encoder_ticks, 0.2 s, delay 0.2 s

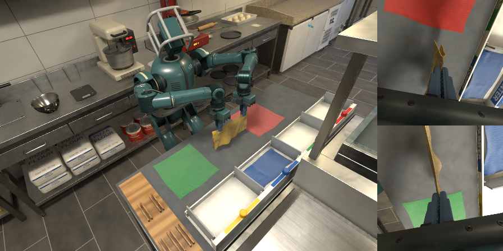R joints 109 24 -99 87 -77 88 151, 503 -83 173, 8 -1 -100, 100 1 8, 2. L joints 105 25 -93 85 -81 92 151, 509 90 173, 8 0 -100, 100 0 8, 2. Torso joints 355. Base. Camera 1043 -642 876, -62 43 -65, 63 77 -9
3293,2321,921,3036,1177,3050,3764,2,3241,2331,991,3020,1131,3095,3761,2,355,0,0,2048

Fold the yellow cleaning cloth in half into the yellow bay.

3301,2313,925,3013,1173,3056,3752,5,3250,2325,996,3000,1127,3099,3748,4,355,0,0,2048
